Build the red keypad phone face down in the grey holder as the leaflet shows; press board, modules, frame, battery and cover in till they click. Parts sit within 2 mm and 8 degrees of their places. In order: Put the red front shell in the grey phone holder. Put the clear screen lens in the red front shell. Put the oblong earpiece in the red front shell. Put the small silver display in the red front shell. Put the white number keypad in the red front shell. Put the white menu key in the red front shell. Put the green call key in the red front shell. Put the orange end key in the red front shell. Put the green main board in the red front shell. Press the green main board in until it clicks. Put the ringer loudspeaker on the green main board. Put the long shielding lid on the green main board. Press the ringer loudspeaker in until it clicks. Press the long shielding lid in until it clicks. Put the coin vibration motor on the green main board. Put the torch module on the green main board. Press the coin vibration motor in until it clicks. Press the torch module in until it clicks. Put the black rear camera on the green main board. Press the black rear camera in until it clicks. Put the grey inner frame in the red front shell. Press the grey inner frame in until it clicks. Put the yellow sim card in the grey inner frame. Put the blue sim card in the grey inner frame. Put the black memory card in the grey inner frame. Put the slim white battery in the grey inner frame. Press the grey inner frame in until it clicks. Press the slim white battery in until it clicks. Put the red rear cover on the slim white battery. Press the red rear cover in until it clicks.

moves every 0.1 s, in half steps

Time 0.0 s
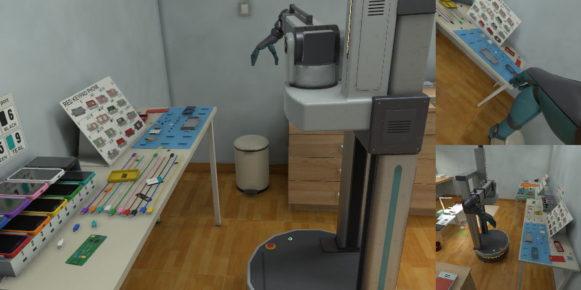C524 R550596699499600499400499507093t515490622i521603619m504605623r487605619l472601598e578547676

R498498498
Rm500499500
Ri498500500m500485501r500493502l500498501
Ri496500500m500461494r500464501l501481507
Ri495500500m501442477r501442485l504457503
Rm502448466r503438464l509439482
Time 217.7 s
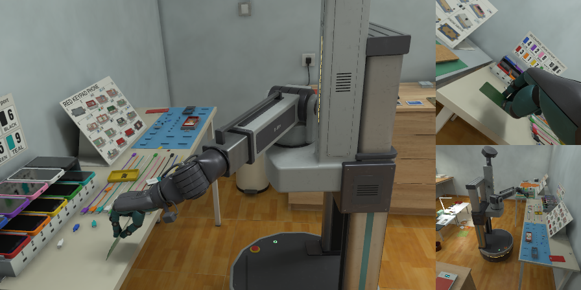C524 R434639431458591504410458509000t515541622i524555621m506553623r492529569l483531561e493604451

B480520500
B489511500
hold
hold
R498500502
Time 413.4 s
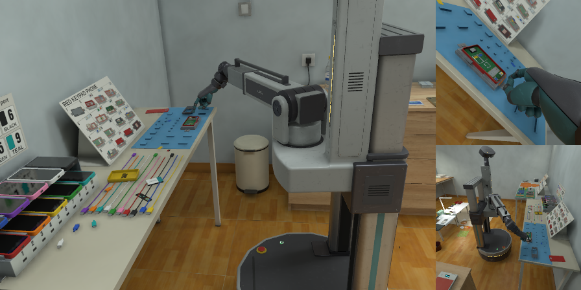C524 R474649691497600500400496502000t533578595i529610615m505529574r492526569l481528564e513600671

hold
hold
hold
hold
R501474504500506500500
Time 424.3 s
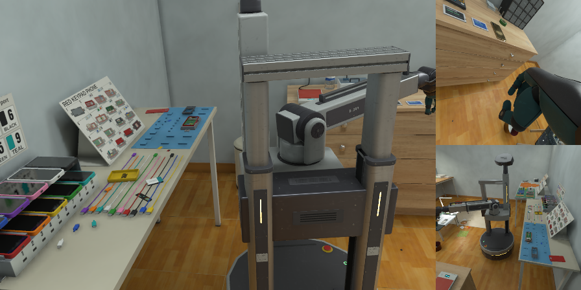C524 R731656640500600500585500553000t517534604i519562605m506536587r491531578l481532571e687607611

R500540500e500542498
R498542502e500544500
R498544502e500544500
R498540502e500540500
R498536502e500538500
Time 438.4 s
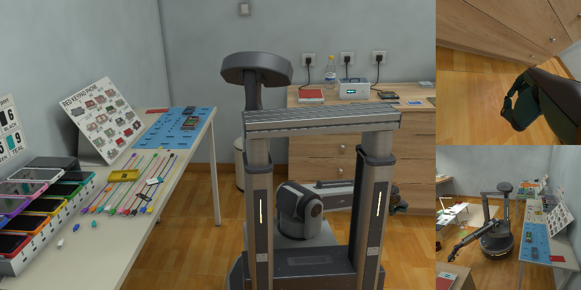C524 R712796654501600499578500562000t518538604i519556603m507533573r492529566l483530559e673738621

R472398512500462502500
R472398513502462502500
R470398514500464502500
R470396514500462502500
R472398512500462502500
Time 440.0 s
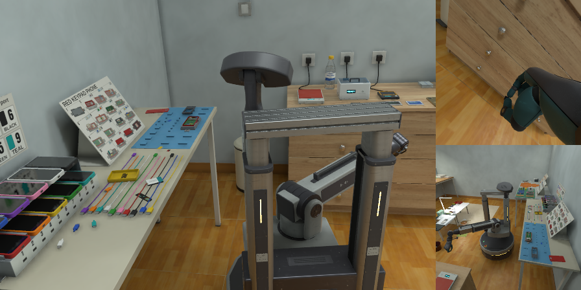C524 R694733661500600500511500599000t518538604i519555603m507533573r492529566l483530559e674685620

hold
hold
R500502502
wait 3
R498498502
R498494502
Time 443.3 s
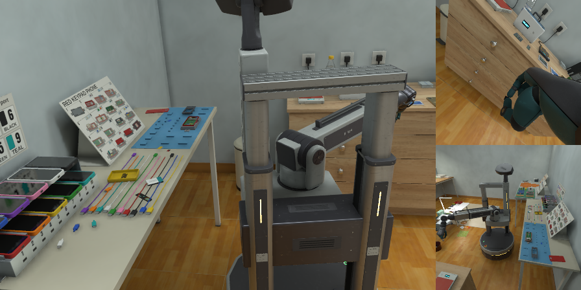C524 R694674662500600500511500599000t518538604i519555603m507533573r492529566l483530559e674629620

R500456502e502456500
R500456502e502456500
R498456500e502456500
R498452500e502452500
R500454502e502454502
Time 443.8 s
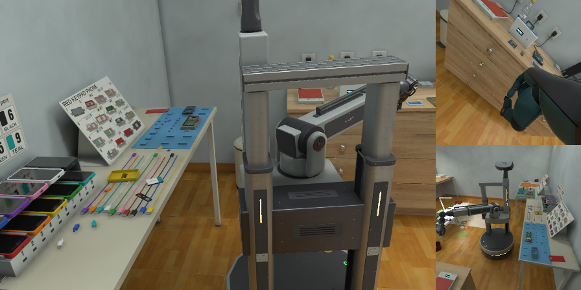C524 R694662661500600500511500599000t518538604i519555603m507533573r492529566l483530559e674616620

R500454502t500506496i500497499e502454502
R498456502e502456500
R498456502e502456500
R498454502e502454500
R498454502e502454500
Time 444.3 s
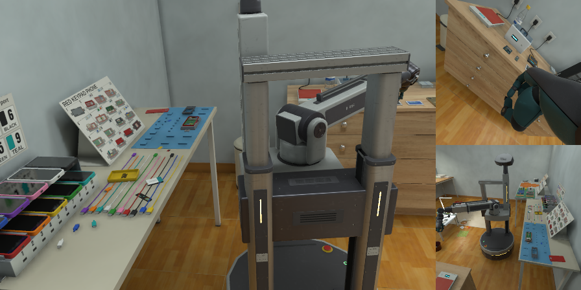C524 R694649661500600500511500599000t517539603i519556604m507533573r492529566l483530559e674604620

R500454502e502454500
R500456502e502456500
R498456502e502456500
R498458502t501504498i501495497e500458500
R498464502e502464500
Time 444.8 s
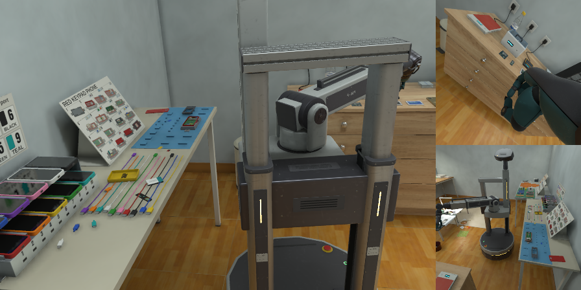C524 R694638662500600500511500599000t517539603i519556605m507533573r492529566l483530559e674592620

R498470500e502470498
R498476500e500476498
R500482502e504484501
R500488502
hold
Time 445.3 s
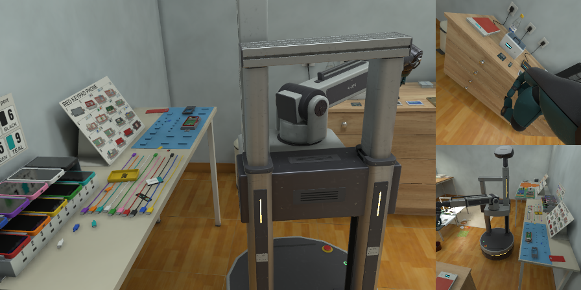C524 R694633661500600500511500599000t517539603i519556604m507533573r492529566l483530559e674586620

R498498502
hold
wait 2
B500500504
B500499510
B500499517
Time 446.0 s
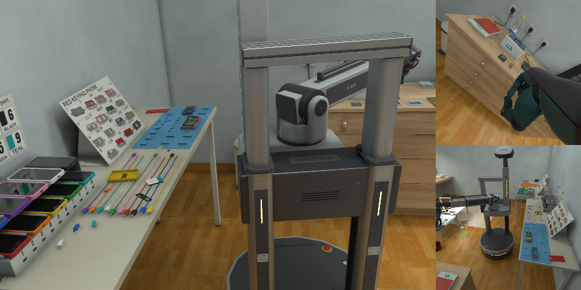C524 R692633663500600500509500600000t517539603i519556604m507533573r492529566l483530559e673586621

B500498524
B500498532
B500497538
Rt500503499i501495496 B500497544
B501496550
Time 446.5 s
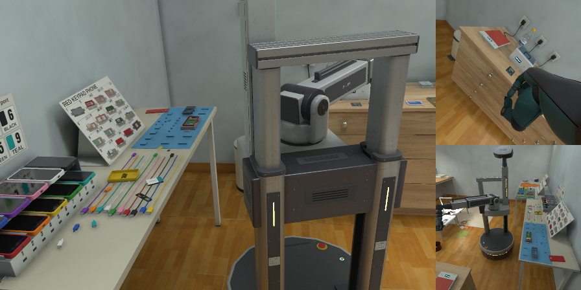C524 R677633679500600500496500600000t517539604i519556604m507533573r492529566l483530559e663586635

B501496556
B500496561
Rt501505497 B500495565
B501495570
B501495573
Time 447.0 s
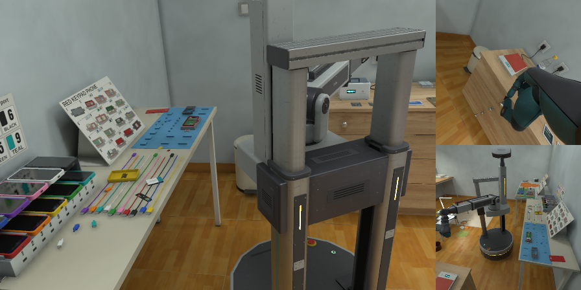C524 R642633702500600500473500596000t518538605i519555603m507533573r492529566l483530559e639586656

B500494577
B500494580
B501494581
Ri500497499 B501494582
B501494584
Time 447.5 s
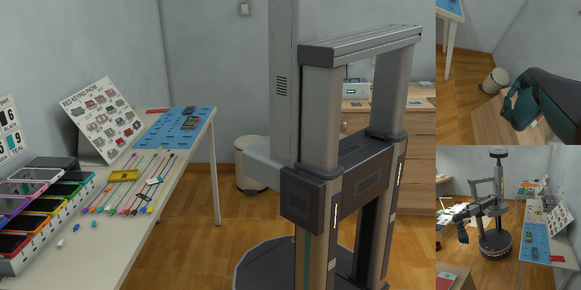C524 R592633718500600500445500583000t518538605i519555603m507533573r492529566l483530559e603586673

B501494582
B501494582
B500494583
B500494581
B501495577
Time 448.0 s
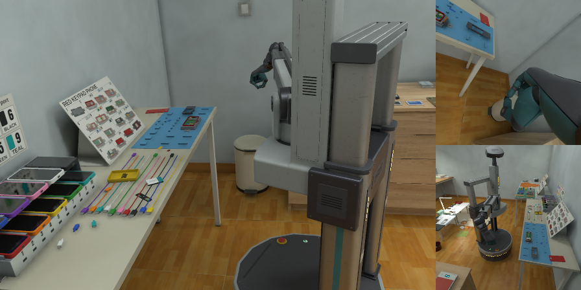C524 R539633718500600500422500562000t518538605i519555603m507533573r492529566l483530559e563586679

B501495575
B501495571
B500495567
B500495563
B500496559
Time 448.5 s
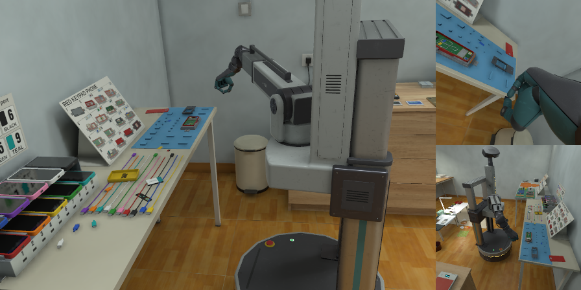C524 R495633705500600500408500539000t518538604i519555603m507533573r492529566l483530559e528586674

B501496553
B501496546
B500497540
B500498534
B500498527
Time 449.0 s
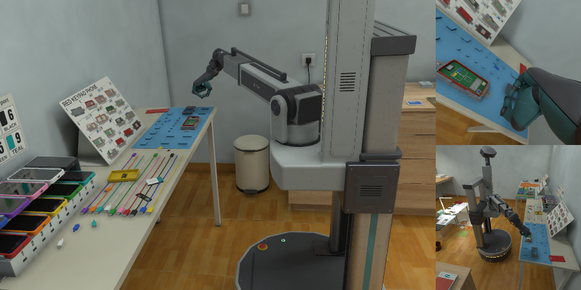C524 R469633691500600500403500523000t518538604i519555603m507533573r492529566l483530559e507586666

B500498521
B500499514
B500500507
Rt500506496
hold
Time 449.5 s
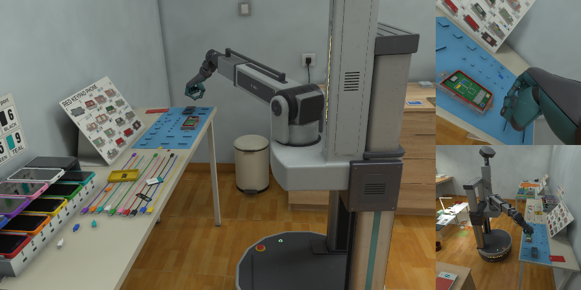C524 R462633686500600500402500519000t518538604i519555603m507533573r492529566l483530559e502586663

hold
R490524492
R484550483
R480564479
R482570479
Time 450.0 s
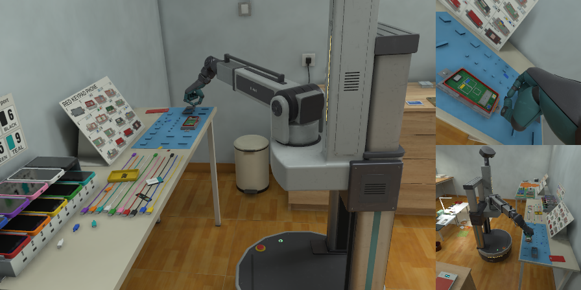C524 R460642684500600500402500519000t517538604i519556604m507533573r492529566l483530559e500593661

R487558486
R495540493
R498520498
hold
hold
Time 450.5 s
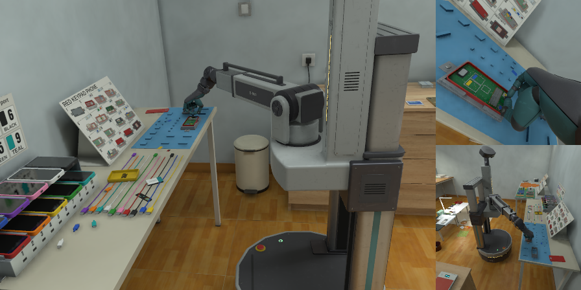C524 R458651682500600500402500519000t517539604i519556604m507533573r492529566l483530559e499601659

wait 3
R496500499
hold
R498500498
hold
hold
R502510500498498498500
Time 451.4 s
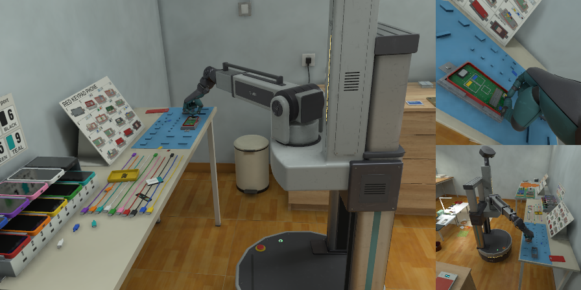C524 R458652682500600500402500519000t517539604i519556604m507533573r492529566l483530559e499601659

R504516499
R500512500
Rt501504498i501497499
R498500500t500501499i500499499r500500499
Rt500499500i500501500r500500501l500500501
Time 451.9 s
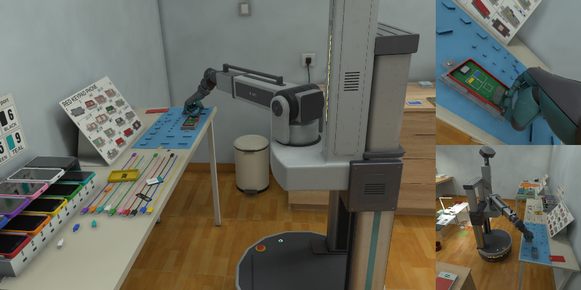C524 R459654682500600499402501518000t518538604i519556604m507533573r492529566l483530559e499603659

Rr499500500l499500500
Rt500498500i500501500r500500499l501500500
Rt500496501i499504501m500500504r500500503l500500502
Rt500496500i499505501m500501507r500500505
Rm500502507r500500506l500501508
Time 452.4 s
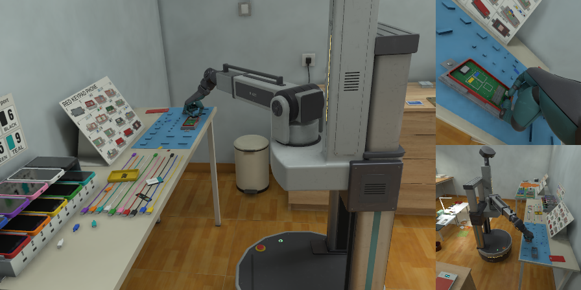C524 R459654682500600499402501518000t517534604i519560605m507533578r492529570l482530561e499603660

Rm500502506r499502508
Rm500503505l500502507
Rm500501503r500501503l500501502
Rm500501503r500501502l500501502
Rl500501502
Rm500501502l500501503
Rm499501502
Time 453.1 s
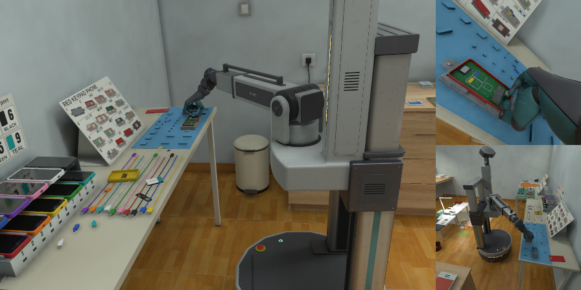C524 R459654682500600499402501518000t518534604i518562605m507536585r492531578l482533569e499603660

R500496500
R501482506m500500502l500500501
R502470512
R503472518m500500501
R506482519
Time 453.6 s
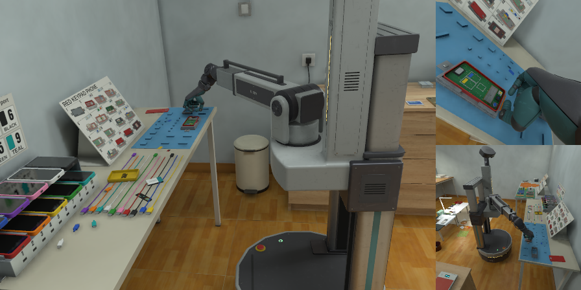C524 R460648685500600499402501518000t518534604i518562605m506536587r492531578l482533570e500599662

R503490514
hold
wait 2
Rt504502501i500503501m500500501
Rt524513502i498520508m499510516r499503507l500500502
Rt541529496i501552506m497547536r496522529l496508516
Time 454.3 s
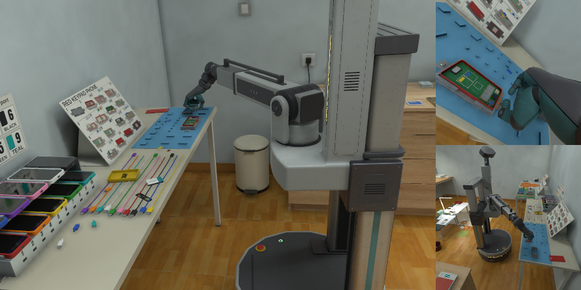C524 R460647686500600499402501518001t524536606i518566607m506538591r491532580l482533571e500598663

Rt543544484i505564494m496586527r493571537l487536532
Rt524552472i507557480m497596499r492597514l481568522
Rt500546471i508532481m502566482r495587487l483575499
R500500500t486530480m503530482l488552484
Rt491511492i503502498m502507494
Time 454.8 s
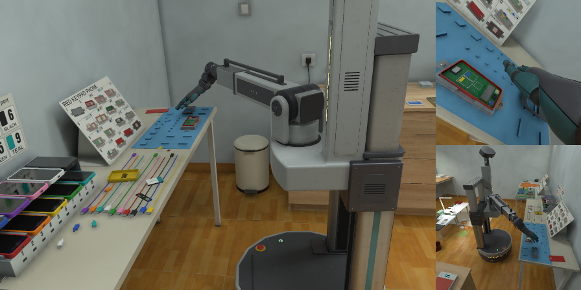C524 R460648686500600499402500518025t562601575i525639594m504642606r483636599l462611591e500598664

Rt493498505i502493507m501480513r500496503l499504496
Rt494489513i502484514m500429517r502455523l502482511
Rt487482518i503481516m501397487r506407508l510442514
Rt480481514i502479514m501410458r508399470l517422491
Rt482488507m501451452r508430450l517434469
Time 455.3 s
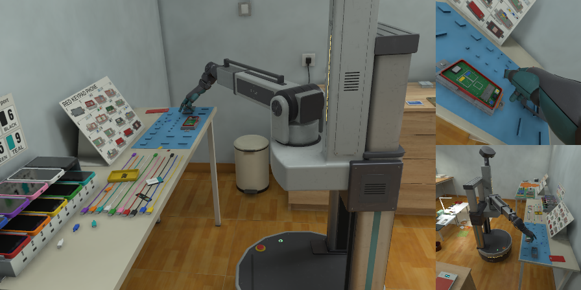C524 R460648686500600499402501518000t544587591i529619611m505543603r488553609l468563601e500598664

Rt489492504i500491505l513467468
Rt496497500r501495483
Rm500500497r500499497
R509496496499500494500t500498500r500500499l501499497
R531492490497500484500m500500499
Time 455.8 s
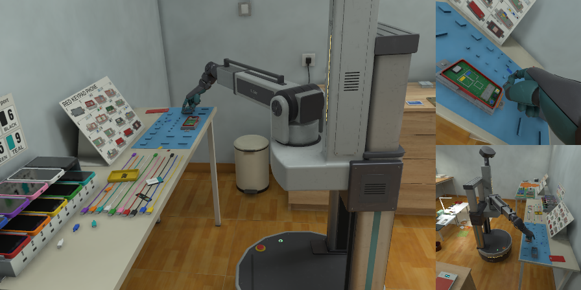C524 R461647686502600499402502518000t533580593i529610616m505529574r492526569l480530569e500597663

R548488483496500476500t500498501l501500497
R557486481497500472500l501500497
R554486482497500472500
R542490486496500476500
R527494491497500484500l501499499
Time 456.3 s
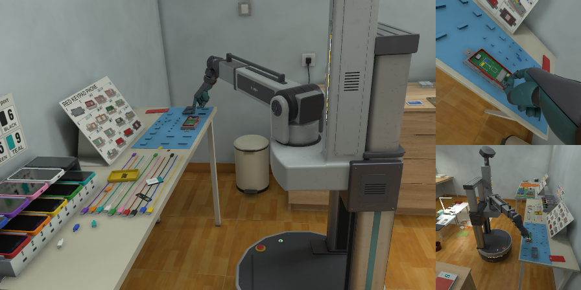C524 R476644682524597496405524518000t533578594i529610616m505529574r492526568l481529566e503591661

Rl501499499
hold
Rl501500499
R498500498
R498506498
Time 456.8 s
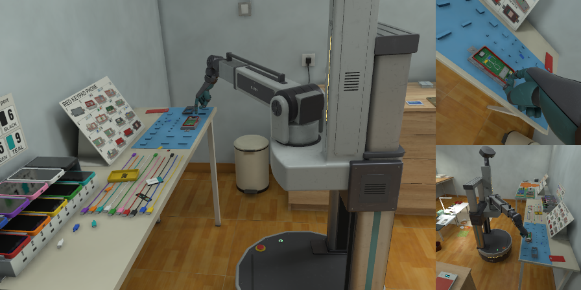C524 R478644681527596495405527518000t533578594i529610616m505529574r492526568l481528565e503590660

R498518498498500498500
R498524500
R498518500
R500512498
R502512498
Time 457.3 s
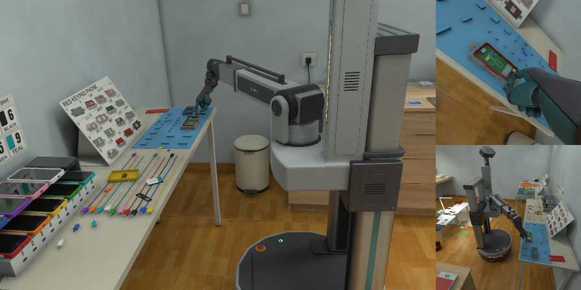C524 R478649681527596494406528517000t533578594i529610616m505529574r492526568l481528564e503594661

R502512500i500501499
R502514500i500501499
R500518500
R500520500i500498501
R502522500
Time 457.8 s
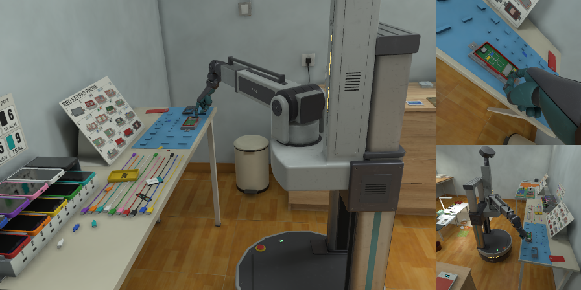C524 R478650681524597495405524517000t533578594i529612615m505529574r492526568l481528564e505596661

R502524500
Ri499497501
R500524500i499496502
hold
hold
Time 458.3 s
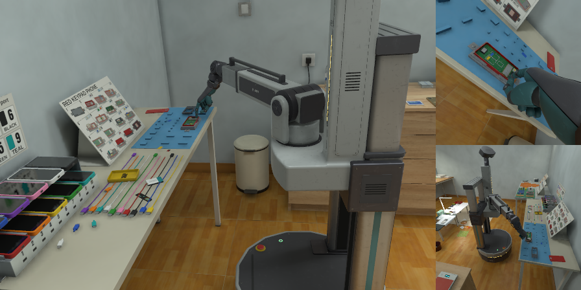C524 R478650681522598495404522517000t533578594i529612615m505529574r492526568l481528564e506596661

Ri500496502
hold
Ri500495502
hold
hold
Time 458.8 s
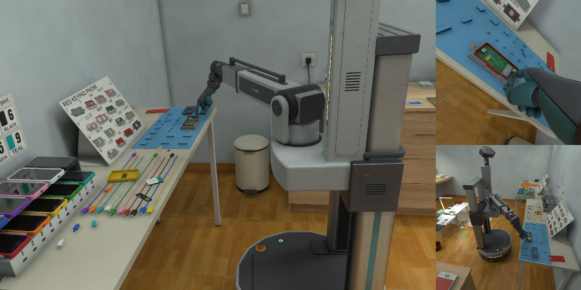C524 R478650681521598495404522517000t533578594i529611615m505529574r492526568l481528564e506596661

R500516500i500495502
R498508500i500494502
R496500501
R496494501i500495502
R498490500i500495502
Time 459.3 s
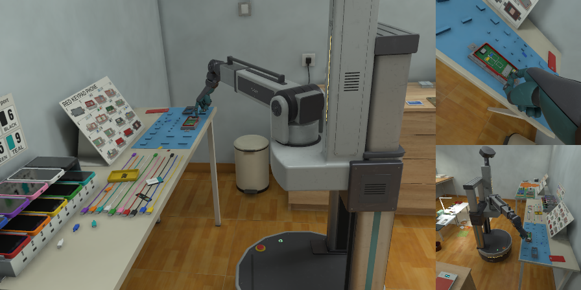C524 R478649681525597494405526517000t533578594i529607617m505529574r492526568l481528564e504595661

R496484501i500497502
R490480502i500502500
R484480501i500504498
R486488501i500504498
hold
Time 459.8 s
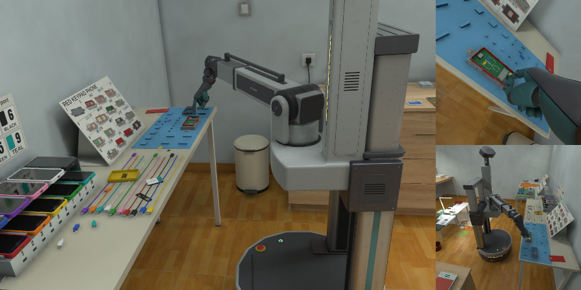C524 R476644681527596494406528517000t533578594i529609616m505529574r492526568l481528564e501591661

hold
hold
R492504501
R487508505502498500500
R489512504
R494514501
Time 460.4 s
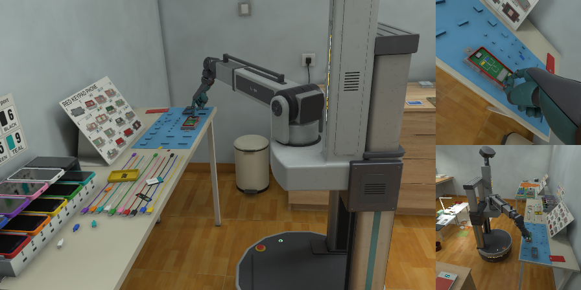C524 R474646682528596495405528517000t533578594i529610616m505529574r492526568l481528564e499592662

R500514498
R500512498
R500512500
R502514500
R502518500
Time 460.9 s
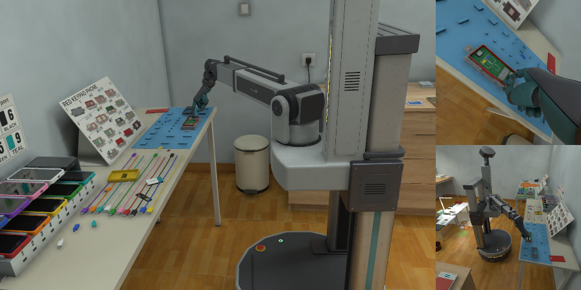C524 R474648682526597496405526517000t533578594i529611615m505529574r492526568l481528564e500594662

R502522500
R502524500
R500524500
Ri500498501
R500524500i500497501
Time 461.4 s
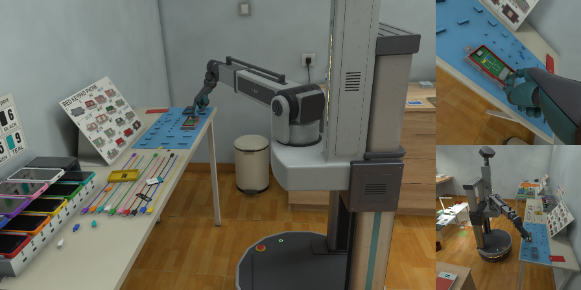C524 R475649682522597496404523517000t533578594i529612615m505529574r492526568l481528564e502595662

Ri500497502
R498522498
R496516499
R496508501
R496502501i500496501
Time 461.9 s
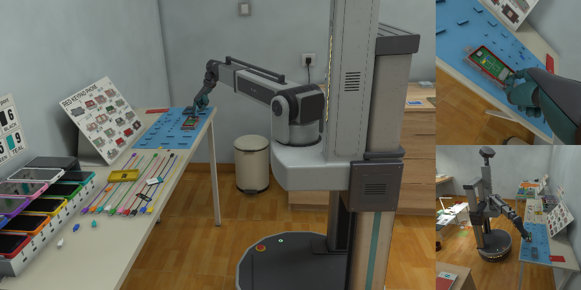C524 R474649682523597496404524517000t533578594i529610616m505529574r492526568l481528564e502595662

R494496501i500496501
R496490501i500497501
R498484500i500499500
R500482502500500502500i500502499
R501486508502500510500i500503499
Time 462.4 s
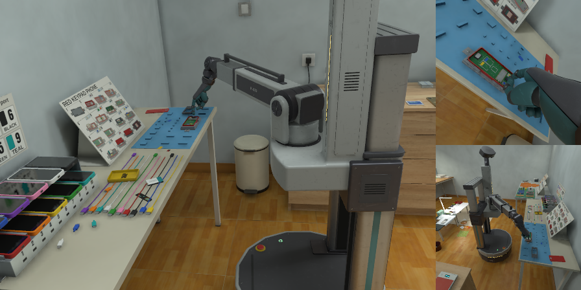C524 R474645683524597496405525517000t533578594i529608616m505529574r492526568l481528564e500592662

R507498513504500520500
R507510517505500526500
R508516519505502528500
R505516517505500526500
R505512513504500520500
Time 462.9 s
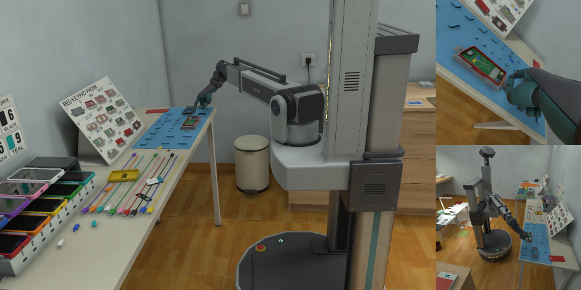C524 R475648688502600500402502517000t533578594i529610616m505529574r492526568l481528564e512597664

R501510508503500514500
R501506504501500508500
hold
hold
hold
R471496510
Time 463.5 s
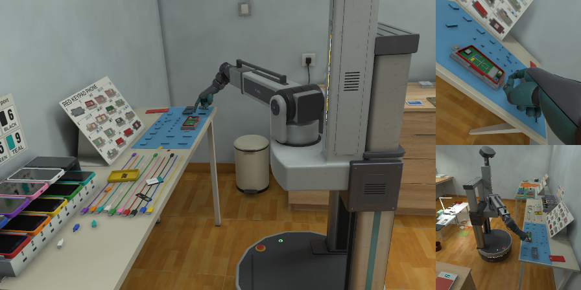C524 R476649689496600501402496517000t533578594i529610616m505529574r492526568l481528564e515600664

R441492521500500498500
R420490529499500496500
R413488533
R411486533502500498500
R416488530502500498500
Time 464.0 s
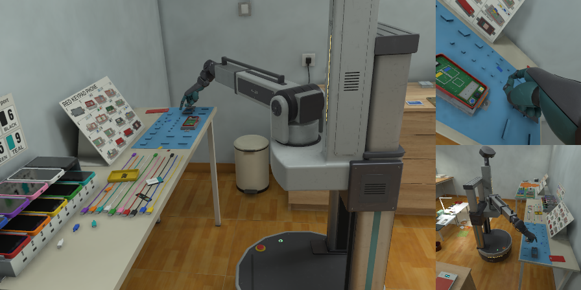C524 R455646697499600500402499517000t533578594i529610616m505529574r492526568l481528564e496597674

R433492523
R454494517
R475496507500500500500
hold
hold
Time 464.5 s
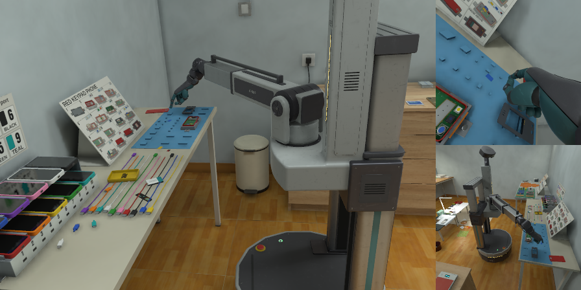C524 R445644700500600500402500517000t533578594i529610616m505529574r492526568l481528564e485595678

hold
R522498486501500494500
R545496471500500488500
R562492460497502482500
R571492454496502480500
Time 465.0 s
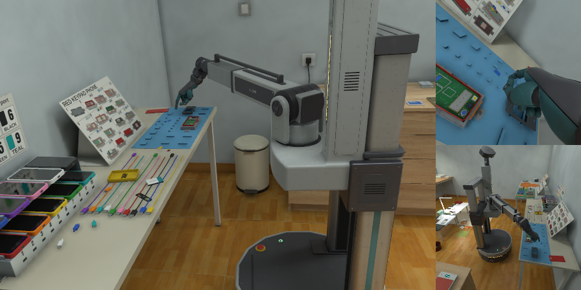C524 R454644695508600499402508518000t533578594i529610616m505529574r492526568l481528564e490593673

R574492451496500478500
R572492452496500478500
R565494455496500480500
R552498464495500483500
R534508477496500489500
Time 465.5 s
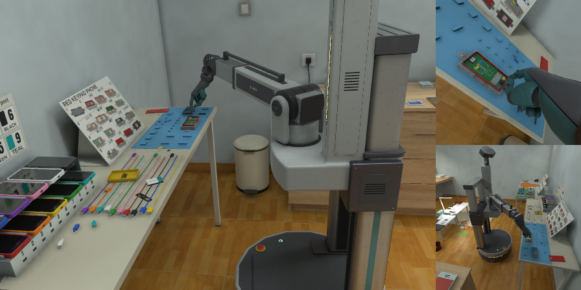C524 R473642683524597496405525518000t533578594i529610616m505529574r492526568l481528564e500589662

R517518491
R506514497499500496500
hold
hold
R492506500500498500500
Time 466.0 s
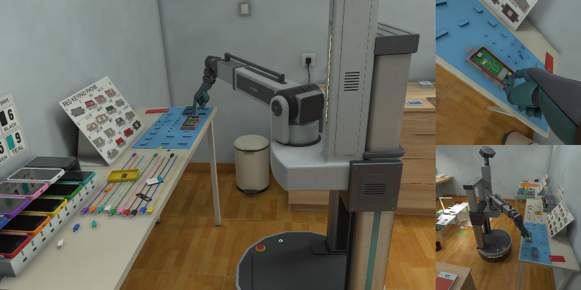C524 R476645682527596495406528518000t533578594i529610616m505529574r492526568l481528564e501591661

R486514501
R488514502
R496510501
R498506498
R498504498
